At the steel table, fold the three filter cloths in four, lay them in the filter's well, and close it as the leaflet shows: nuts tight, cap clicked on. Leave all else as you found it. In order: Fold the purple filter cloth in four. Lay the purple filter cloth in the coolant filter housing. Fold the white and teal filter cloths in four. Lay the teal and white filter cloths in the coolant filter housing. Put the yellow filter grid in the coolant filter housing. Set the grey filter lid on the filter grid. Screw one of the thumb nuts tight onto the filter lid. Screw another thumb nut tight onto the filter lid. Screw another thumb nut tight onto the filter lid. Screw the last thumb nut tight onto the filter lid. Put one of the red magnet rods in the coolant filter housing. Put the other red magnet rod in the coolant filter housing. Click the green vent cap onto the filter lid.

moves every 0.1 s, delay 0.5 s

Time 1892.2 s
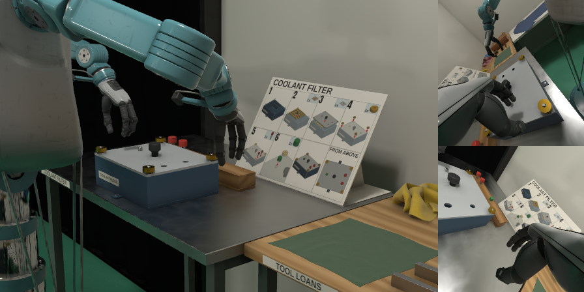C514 R506594590500600500546500589049t516515624i523579625m506579625e486528498 L433594663500600500416500554044t515483624i524424625m507423625e351526707

L532502529500483500500
L529502526501484499500
L525502523501485499500
L522504520501488500500
L519507518501491500500e518501494
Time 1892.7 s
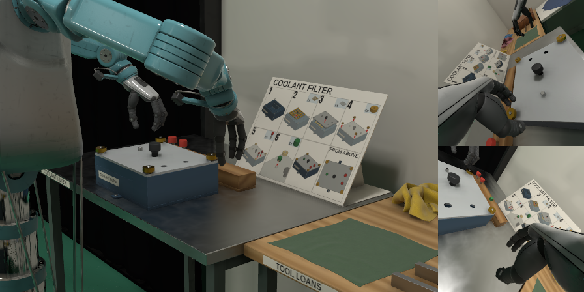C514 R506594590500600500546500589049t516515624i523579625m506579625e486528498 L450594678500600500404500526044t515483624i524423625m507423625e360527706

L517510516500493499500
L516511514500494499500
L512512511501494500500
L509510508501494500500
L504508504
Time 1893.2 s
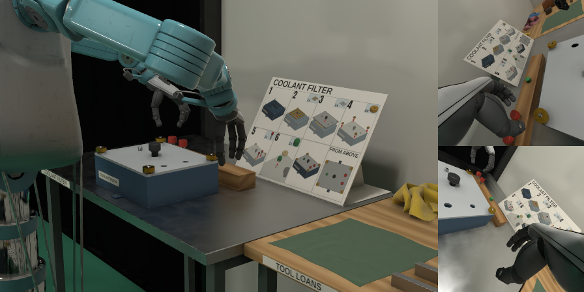C514 R506594590500600500546500589049t516515624i523579625m506579625e486528498 L465596692500600500400499499044t515483624i524423625m507423625e371530703

L502506501
L500505501
L500504500
hold
L500501500
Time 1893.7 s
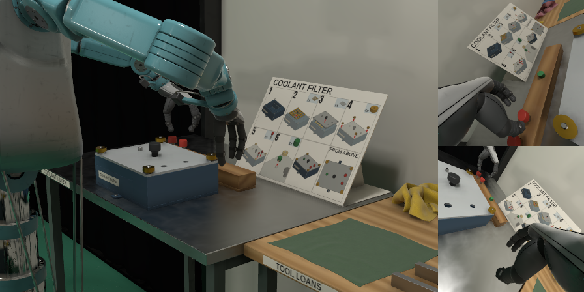C514 R506594590500600500546500589049t516515624i523579625m506579625e486528498 L472601699500600500401500487044t515483624i524423625m507423625e379532699

hold
hold
hold
L500507499t500498500i500501500m500501500
L499513499t500494500i500503500m500503500
